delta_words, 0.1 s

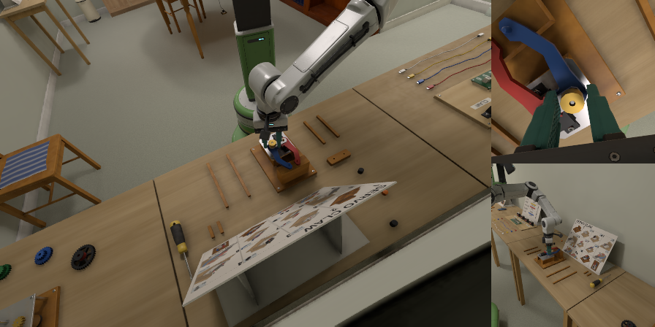R 1 550 463, -1 100 0, -100 -1 1, 33. Base. Camera 648, -13 81 57, 99 15 0

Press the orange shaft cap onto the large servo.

R right 0 B500500500
